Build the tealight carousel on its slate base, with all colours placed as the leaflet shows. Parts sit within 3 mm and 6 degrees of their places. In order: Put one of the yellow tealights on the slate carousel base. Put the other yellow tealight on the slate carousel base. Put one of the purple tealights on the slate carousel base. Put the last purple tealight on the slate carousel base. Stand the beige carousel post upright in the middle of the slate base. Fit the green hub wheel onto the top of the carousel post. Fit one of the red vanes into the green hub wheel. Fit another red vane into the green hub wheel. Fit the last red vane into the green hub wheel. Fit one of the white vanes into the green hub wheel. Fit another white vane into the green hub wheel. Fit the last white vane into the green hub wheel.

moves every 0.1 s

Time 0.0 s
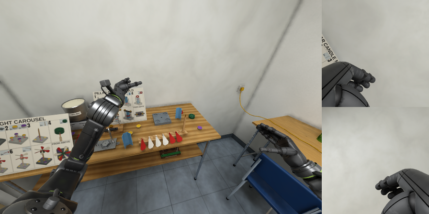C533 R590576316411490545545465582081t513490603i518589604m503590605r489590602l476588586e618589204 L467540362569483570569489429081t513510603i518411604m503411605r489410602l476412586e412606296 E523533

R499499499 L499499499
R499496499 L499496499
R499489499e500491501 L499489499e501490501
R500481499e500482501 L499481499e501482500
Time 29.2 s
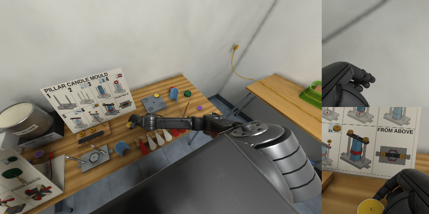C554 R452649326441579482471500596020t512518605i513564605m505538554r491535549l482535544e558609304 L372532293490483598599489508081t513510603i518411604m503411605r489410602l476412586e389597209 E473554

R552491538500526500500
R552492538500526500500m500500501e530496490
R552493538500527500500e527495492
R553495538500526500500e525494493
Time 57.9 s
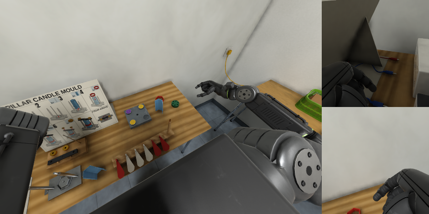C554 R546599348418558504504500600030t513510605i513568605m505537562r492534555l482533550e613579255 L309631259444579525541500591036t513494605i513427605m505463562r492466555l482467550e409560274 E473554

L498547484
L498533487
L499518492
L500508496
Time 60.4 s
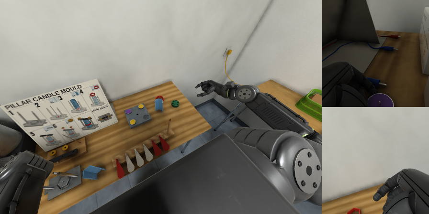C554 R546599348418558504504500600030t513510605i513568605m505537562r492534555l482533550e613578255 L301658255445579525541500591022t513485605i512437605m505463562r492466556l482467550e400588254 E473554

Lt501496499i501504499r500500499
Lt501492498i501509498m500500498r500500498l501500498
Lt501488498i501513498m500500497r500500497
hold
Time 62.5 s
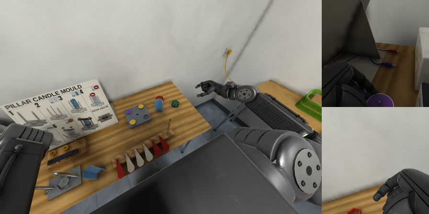C554 R546599348418558504504500600030t513510605i513568605m505537562r492534555l482533550e613578255 L306637259445579526542499591021t513484604i512438605m506462554r491464548l482465543e406569270 E473554

L508438514e512447518
L503437510i501506499e506445511
L498436506e503447505
L493436501
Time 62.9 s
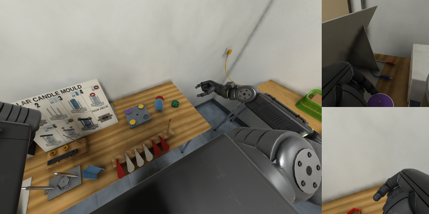C554 R546599348418558504504500600030t513510605i513568605m505537562r492534555l482533550e613578255 L308617263445579526542500591021t513484604i513438605m506462554r491464548l482465543e409551275 E473554

L488437498501500502500
L485438495503500506500
L483440493505499510500
L483444493505499512500
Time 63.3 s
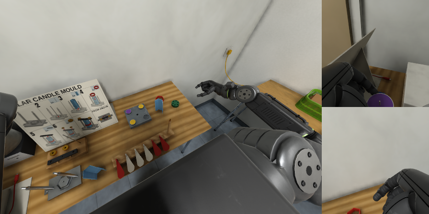C554 R546599348418558504504500600030t513510605i513568605m505537562r492534555l482533550e613578255 L303597262441576527541499591021t513484604i513438605m506462554r491464548l482465543e409538274 E473554

L484450493505499512500
L488462494504500509500
L491473495
L495485497
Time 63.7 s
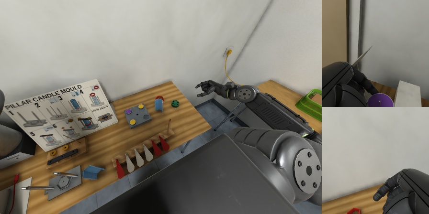C554 R546599348418558504504500600030t513510605i513568605m505537562r492534555l482533550e613578255 L299583260433568531541500591021t513484604i513438605m506462554r491464548l482465543e410533273 E473554

hold
hold
hold
hold
Le502508503
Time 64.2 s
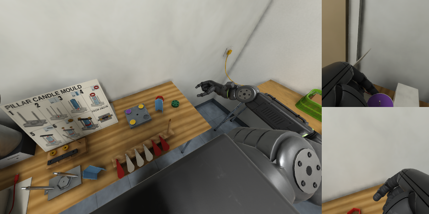C554 R546599348418558504504500600030t513510605i513568605m505537562r492534555l482533550e613578255 L298581260433567531541500591021t513484604i513438605m506462554r491464548l482465543e409532273 E473554

L500500498e504516506
Le505528509
Le507537510
Le507545509
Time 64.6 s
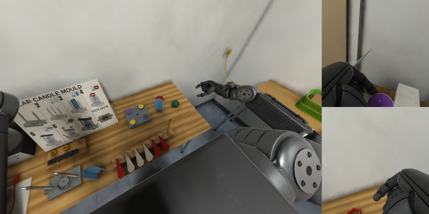C554 R546599348418558504504500600030t513510605i513568605m505537562r492534555l482533550e613578255 L298581260433567530541500591021t513484604i513438605m506462554r491464548l482465543e411539275 E473554

Re500500501 Le505551506
Le502557501
L500500499e501560496
Le497563489
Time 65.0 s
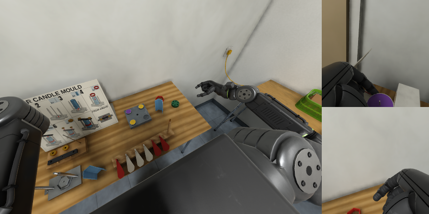C554 R546599348418558504504500600030t513510605i513568605m505537562r492534555l482533550e613579255 L298581260433567530541500591021t513484604i513438605m506462554r491464548l482465543e412556276 E473554

Le493563482
Le489562474
L500500500e485559466
L500500500e481554459
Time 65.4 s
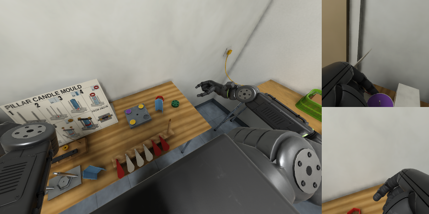C554 R546599348418558504504500600030t513510605i513568605m505537562r492534555l482533550e613578255 L298581260432567530541500591021t513484604i513438605m506462554r491464548l482465543e409576269 E473554

Le480544458
L500501499t501494499m500500501l500500501
hold
hold
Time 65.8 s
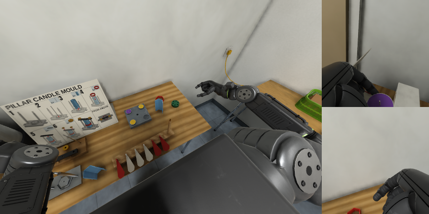C554 R546599348418558504504500600030t513510605i513568605m505537562r492534555l482533550e613579255 L298582261433567531541500591021t513484604i513438605m506462555r491464549l481465544e404587259 E473554

hold
hold
hold
L505500501e502504499
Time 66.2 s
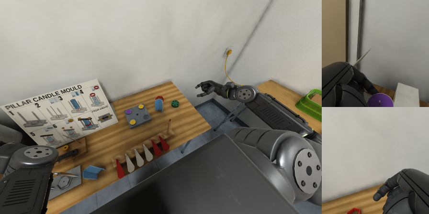C554 R546599348418558504504500600030t513510605i513568605m505537562r492534555l482533550e613579255 L298581260433567531541500591021t513484604i513438605m506462555r491464549l481465544e404588259 E473554

L512501504
L528503512500503502500
L543506518501506503500
L556508523502510505500e548536503
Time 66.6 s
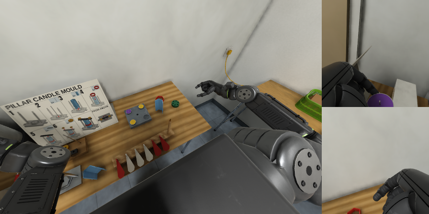C554 R546599348418558504504500600030t513510605i513568605m505537562r492534555l482533550e613578255 L308582265432565534545500589021t513484604i513438605m506462555r491464549l481465544e410592260 E473554

L562509525503514507500e547545487
L564510526504518508500e542552469
L565512527504522508500e536553453
L565513527505524508500e529550444
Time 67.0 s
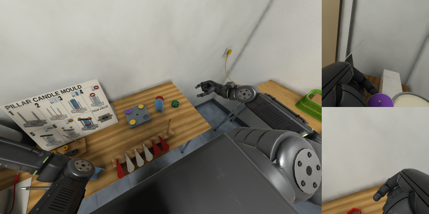C554 R546599348418558504504500600030t513510605i513568605m505537562r492534555l482533550e613579255 L328585274435558549561502579021t513484604i513438605m506462555r491464549l481465544e424608253 E473554

L565513528505525508500e529542444
L565513528505525506500e529534448
L565513528505525505500e528527451
L565513528505524504500e526521454
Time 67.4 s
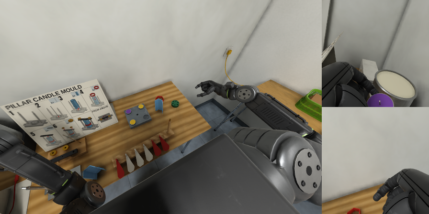C554 R546599348418558504504500600030t513510605i513568605m505537562r492534555l482533550e613578255 L349589284446550568580504560021t513484604i513438605m506462555r491464549l481465544e434620236 E473554

L565513527505524504500e518518451
L564513527504525503500e517513456
L564513527503525502500e515510460
L563513527502525500500e504506461
